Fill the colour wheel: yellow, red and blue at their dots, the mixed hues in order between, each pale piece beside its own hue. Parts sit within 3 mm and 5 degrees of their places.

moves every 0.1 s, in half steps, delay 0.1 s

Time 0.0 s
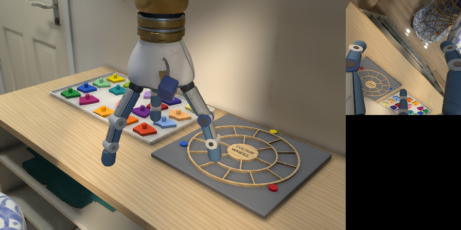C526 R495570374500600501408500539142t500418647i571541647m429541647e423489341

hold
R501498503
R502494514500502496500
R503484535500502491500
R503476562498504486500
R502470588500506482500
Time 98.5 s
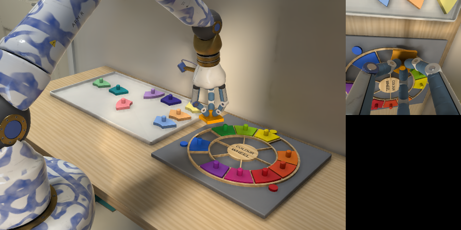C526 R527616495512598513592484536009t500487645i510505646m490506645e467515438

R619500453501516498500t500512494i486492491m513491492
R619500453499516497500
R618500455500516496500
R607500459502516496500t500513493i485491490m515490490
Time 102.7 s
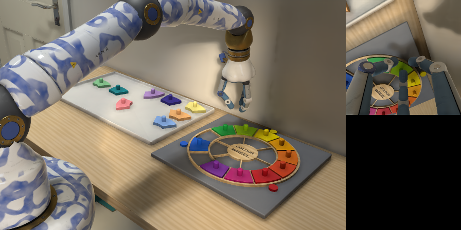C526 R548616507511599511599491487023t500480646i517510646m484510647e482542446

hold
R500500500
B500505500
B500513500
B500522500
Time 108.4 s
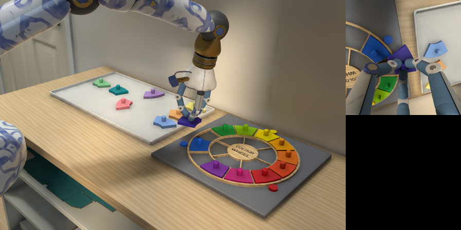C526 R514616486482598508477488597009t500488646i511506645m489506646e452531451

R525502394498408504500
R521506408498422504500
R515520438499446502500
R508532466500468500500
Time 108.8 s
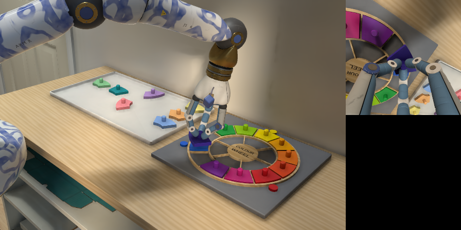C526 R519617464479598495425487565009t500488646i511506645m489506646e456536443

R503532486
R502524496498496499500
R499512502
hold
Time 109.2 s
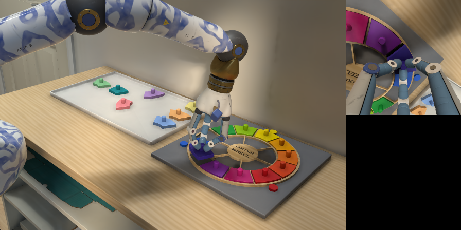C526 R520623461480598493419487557009t500488646i511506645m489506646e458538441

hold
hold
R499504497501504498500
R499510497504506497500
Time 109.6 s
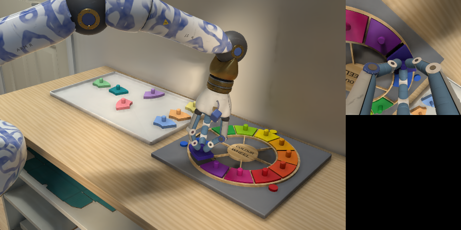C526 R519623461480598493419488557009t500488646i511506645m489506646e458538441

R503512499504504497500
R506512501503500495500t500508496i491495495m510494494
R502510501503500490500t500503499i497498499m503498499
R496506498505500485500t500499500i501500500m499500500
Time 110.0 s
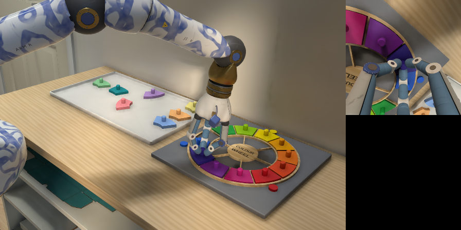C526 R520626461483599496420489559009t500488646i511506646m489506646e458537440

R495504497503500488500t500499500i501500500m499501500
R496502498503500495500t500498499i501501499m499501499
R500502500t500498499i502501499m498501499
R500500500501500498500t500497500i502502500m498501500
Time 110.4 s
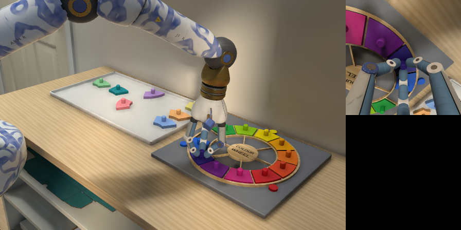C526 R520627460490599498419493559013t500485646i513507646m488507646e455532438

Rt500498500i502501500
R500500500t500498501i502501501m498501501
R500498500i502501501m498501501
R500490500t500498501
R499478502m498501500
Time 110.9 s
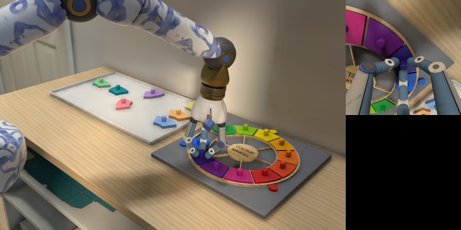C526 R520627460491600498419494559019t500482646i515508646m485508646e455531438

R496460509500504500500i501501500m499501500
R489448519500510500500
R473460542500520500500
R458480568501532498500
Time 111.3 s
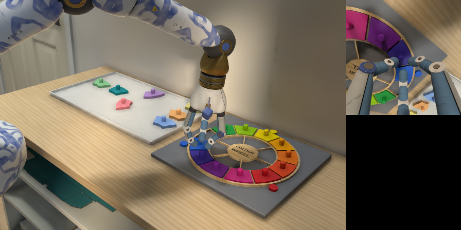C526 R519619462491600499421494562022t500481647i516509646m484509647e452527439

R445492589499544497500
R437496601499550497500
R432500607499550497500
R432500607501552498500
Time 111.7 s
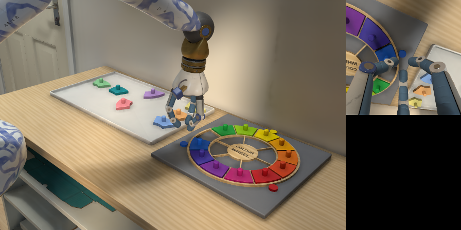C526 R507617481493600501443495582022t500481647i517509646m484509647e446520447

R434500608501552498500
R435500606499552497500
R434500608499552497500
R434500608499552497500
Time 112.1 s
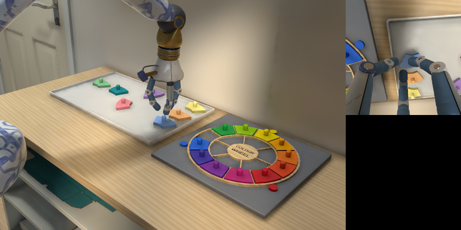C526 R493617504495600503479496598022t500481647i517509646m484509647e438516460

R435500606499552497500
R434500608499552497500
R434500608499552497500
R435500606499552497500
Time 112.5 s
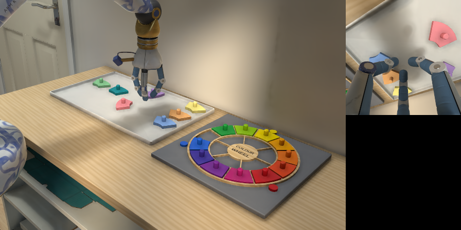C526 R478617528498600502518498598022t500481647i517509646m484509647e429517474

R435498606498552499500
R434498608500552500500
R435502606499552497500
R439504602499548497500
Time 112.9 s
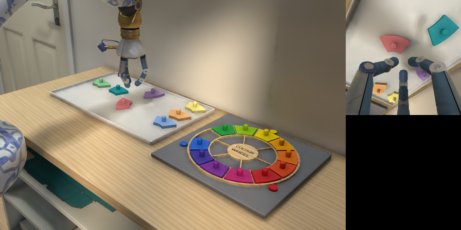C526 R464617551499600501554500584022t500481647i517509646m484509647e420524489

R450516584500540500500
R460530563500532500500
R478530536501518498500
R493520514503506499500
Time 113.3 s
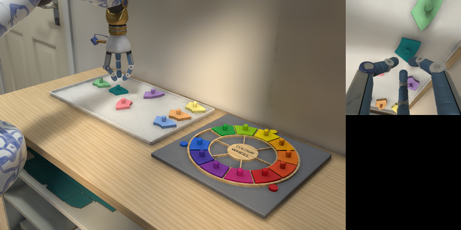C526 R452620569500600499577501564022t500481647i517509646m484509647e414538500

R500508504502502501500
R500502500
hold
hold
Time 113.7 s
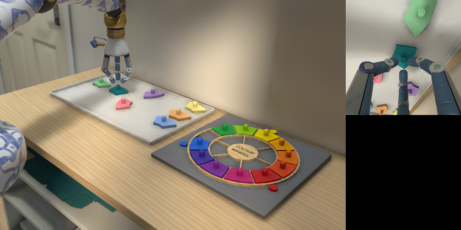C526 R451623571500600500579500561022t500481647i517509646m484509647e414541502

R500506500
R500514500
R498522499
R498526499
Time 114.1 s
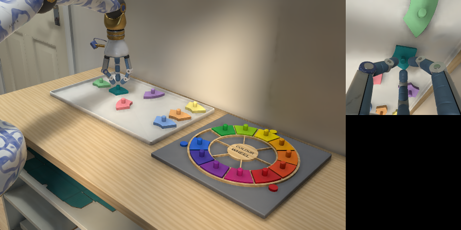C526 R451625571500600500579500561022t500481647i517509646m484509647e414541502

R500522500
R500512500t500503500i498499500m502499500
R500504500t500505500i496498500m504497500
Rt500505500
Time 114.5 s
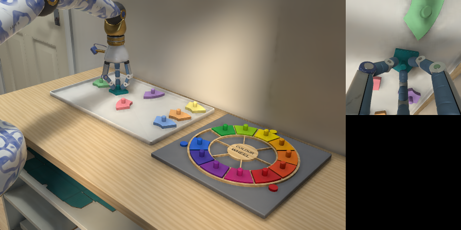C526 R451629571500600500579500561021t500482647i516509646m484509647e414543502

Rt500504500i496498500m504498500
Rt500503499i497498499m503498499
Rt500508496i491495495m510494494
Rt500509495i489494493m512493492
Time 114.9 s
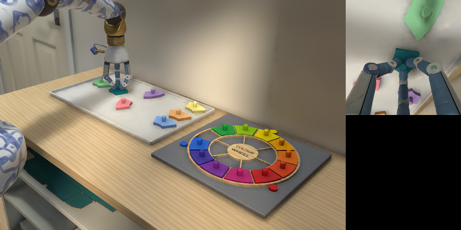C526 R451629571500600500579500561012t500486647i512507646m488507647e414543503

R500490500t500507496i491495495m510494494
R501476498
R506454492500496500500t500508496i491495495m510494494
R516438481500490500500i490495495m511493494
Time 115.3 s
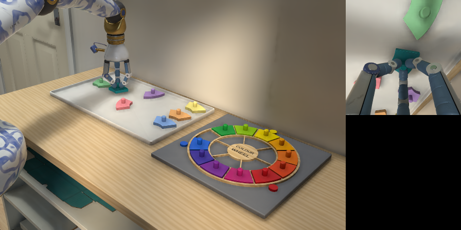C526 R451627571500600500579500561009t500488646i511506645m489506646e414542502

R538446459500476500500t500509496
R559468433501464498500
R575486416503454499500i489494494m512492493
R581494408502448501500t500510495i488493493m514492492
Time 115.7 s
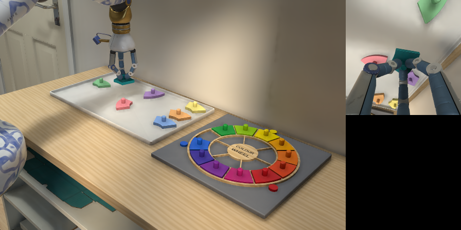C526 R459617563501600501568499574009t500488646i511506645m489506646e417532496

R585498404501446498500t500511494i487492492m515491491
R586500402501446498500
R585498404502446501500i487493492m514491491
R587498405502444501500
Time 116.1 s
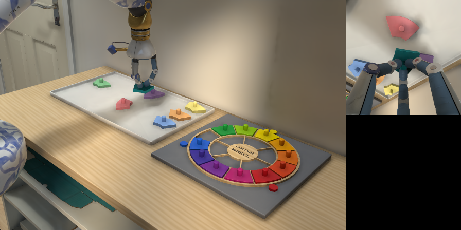C526 R477616542501600503534496594008t500488646i511506645m489506646e427523483

R588500403502444501500
R585500404502446501500
R585500404502446501500
R587500405502446501500
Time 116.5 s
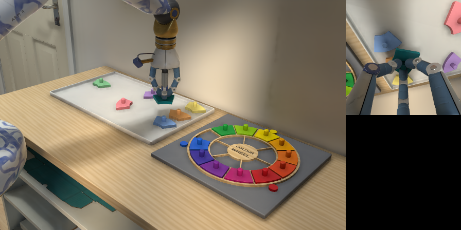C526 R496616522499600506493494600008t500488646i511506645m489506646e439523469

R587500405502446501500
R584500405502446501500
R578502414504450502500
R567506426502458501500
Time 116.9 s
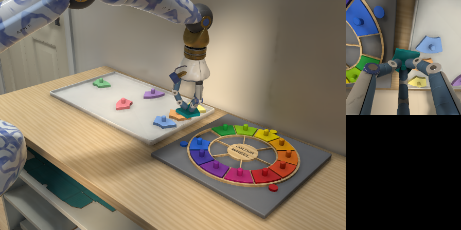C526 R515616501496600506454492588008t500488646i511506645m489506646e450531457

R544522450500470500500
R525534472500484500500
R510532489500494500500t500509496i490494495m511492493
R504524497t500507497i492496496m509494495
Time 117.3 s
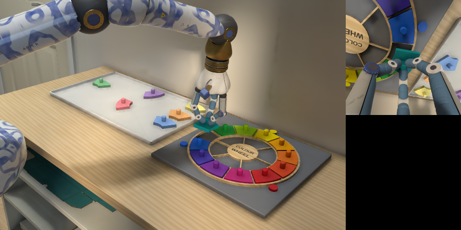C526 R525620489493600506435491575008t500488646i511506645m489506646e457541452

hold
R499502502
Ri492496496m509494495
hold
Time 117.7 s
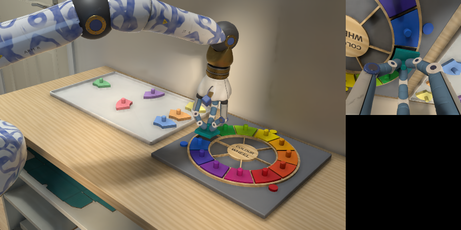C526 R526623489493600506435491575009t500488646i511506645m489506646e457543452

R500500500500498500500t500506496i493496496m508494495
R498504499501498498500
R498510499502496496500t500506497
R501512498502496496500t500508497i492496496m510494495
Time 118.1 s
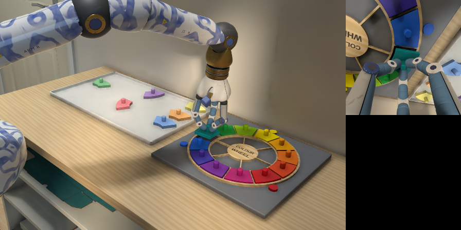C526 R526624489494600507434491574009t500487645i511506645m489506646e457543452

R504512495500498496500t500507497i493497496m508495495
R501510498493500492500t500502499i498499499m503498499
R497506501490500488500t500499500i501500500m499500500
R496504503492500489500t500498500i501500500m499500500
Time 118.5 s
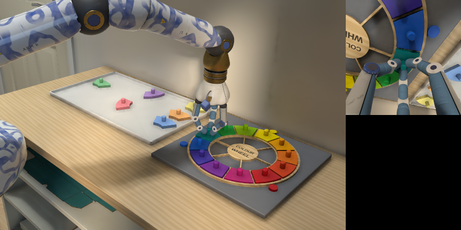C526 R526627488499600504432496573010t500487646i511506645m488506646e457541452

R499502502t500498500i502501500m498501500
Rt500498500i502501500
Rm498501500
Rt500498500i501501500m498502500
Rt500498500i502501501m498502500
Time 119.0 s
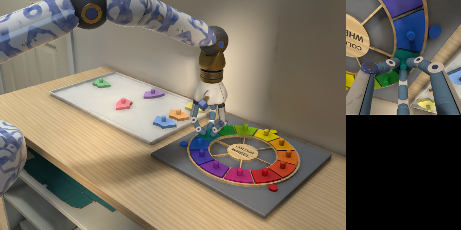C526 R526627488502600501432501573016t500484646i514508645m486508646e455538453

Rt500498500i502502501m498502500
R500490500
R499478502t500499500
R494460508498502499500
R489448519i501500500
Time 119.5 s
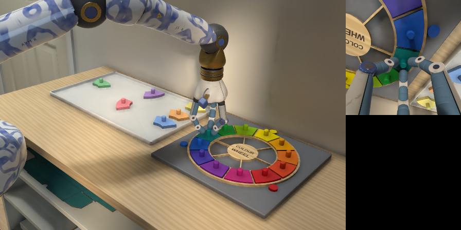C526 R526625489502600501432501573021t500482646i516509646m484509646e455537453

R474460543500504500500
R460480567503506499500
R450492589504508500500
R441496602504510500500
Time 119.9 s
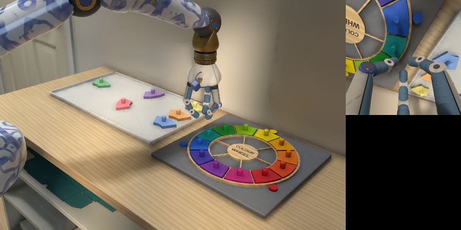C526 R521617497503600501435501576022t500481646i516509646m484509646e451532457

R440500609503510499500
R439500610504510497500
R438500608505510498500
R436500607504512500500
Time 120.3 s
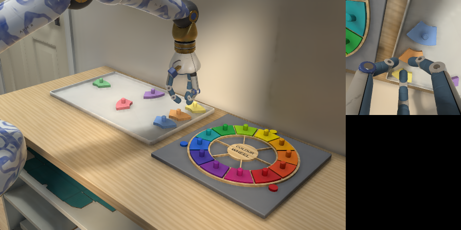C526 R508617521504600504440500580022t500481646i516509646m484509646e445531468

R438500608503512499500
R438500608504510497500
R438500608505510498500
R444504601505510498500
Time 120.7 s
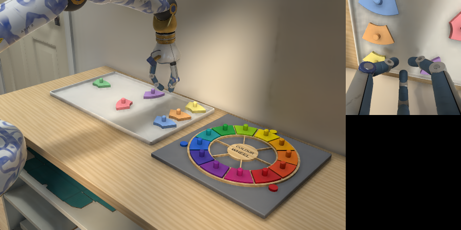C526 R494617544506600505447498585022t500481646i516509646m484509646e438535481

R454516584504508497500
R465526563503504499500
R480526537503502499500
R493520514
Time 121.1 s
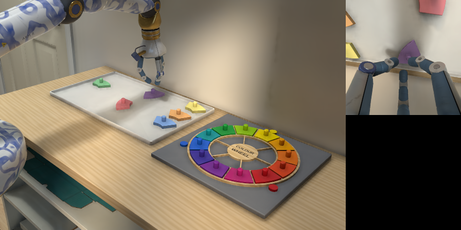C526 R484619561507600507452497588022t500481646i516509646m484509646e432547492

R498508504
hold
R500500500
hold
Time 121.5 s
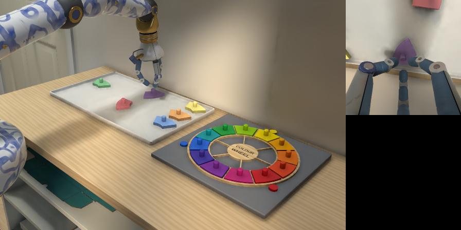C526 R482623565507599508453497588022t500481646i516509646m484509646e432549494

hold
R501508498
R501516498
R501524498
R500528500
R500524500
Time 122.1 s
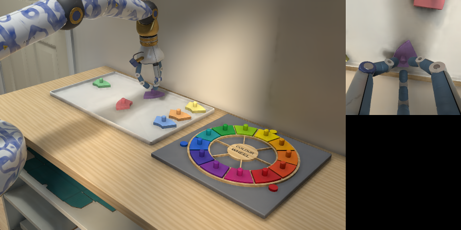C526 R483626564507599508453497588022t500481646i516509646m484509646e432549494

R502514501t500502500i498499500m502499500
Rt500504500i496498500m504498500
hold
R498500499t500504500i496498500m504498500
